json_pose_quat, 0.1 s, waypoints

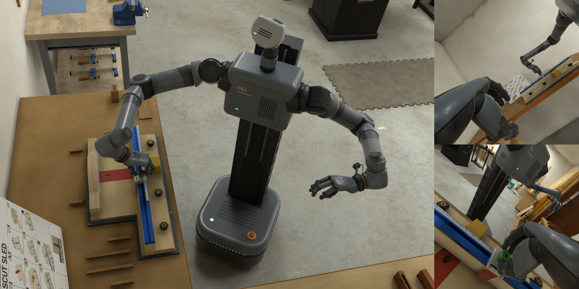R 517 -322 144, -1 3 -100, -60 80 3, 26, tips 17 26 123, 25 68 125, 6 68 124, -13 41 66. L 368 343 206, 38 -55 -74, -43 61 -67, 49, tips 17 -14 123, 27 -79 124, 6 -79 124, -13 -40 67. Base. Camera 1444 260 1454, -66 -20 -72, -37 92 8
{"right": {"position": [0.517, -0.322, 0.144], "rotation": [0.001, 0.315, -0.949, -0.014], "gripper": 0.026, "thumb": [0.017, 0.026, 0.123], "index": [0.025, 0.068, 0.125], "middle": [0.006, 0.068, 0.124], "ring": [-0.013, 0.041, 0.066]}, "left": {"position": [0.368, 0.343, 0.206], "rotation": [0.104, -0.283, 0.890, -0.342], "gripper": 0.049, "thumb": [0.017, -0.014, 0.123], "index": [0.027, -0.079, 0.124], "middle": [0.006, -0.079, 0.124], "ring": [-0.013, -0.040, 0.067]}, "base": [0.000, 0.000, 0.000]}

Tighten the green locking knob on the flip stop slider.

{"right": {"position": [0.516, -0.323, 0.144], "rotation": [-0.002, 0.125, -0.992, -0.012], "gripper": 0.007, "thumb": [0.018, 0.044, 0.118], "index": [0.025, 0.060, 0.122], "middle": [0.006, 0.060, 0.122], "ring": [-0.013, 0.041, 0.064]}, "left": {"position": [0.368, 0.344, 0.205], "index": [0.026, -0.079, 0.125]}, "base": [0.000, 0.000, 0.001]}
